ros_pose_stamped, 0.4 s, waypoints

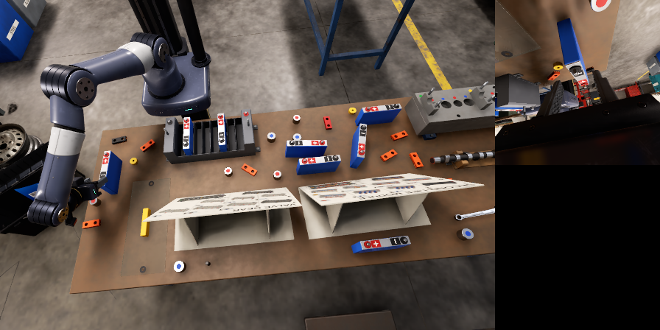R 490 -226 974, -70 0 -72, -1 -100 0, 50. Base. Camera 884 325 1756, -44 -2 -90, 9 99 -7
pose: {position: {x: 0.4904, y: -0.2259, z: 0.9739}, orientation: {x: -0.926, y: 0.004, z: 0.376, w: 0.001}}
gripper: {position: 0.0503}
base: {forward: 0.0000, left: 0.0000, turn_left: 0.000}

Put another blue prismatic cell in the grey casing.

pose: {position: {x: 0.4698, y: -0.2257, z: 0.9968}, orientation: {x: -0.960, y: 0.005, z: 0.279, w: -0.001}}
gripper: {position: 0.0464}
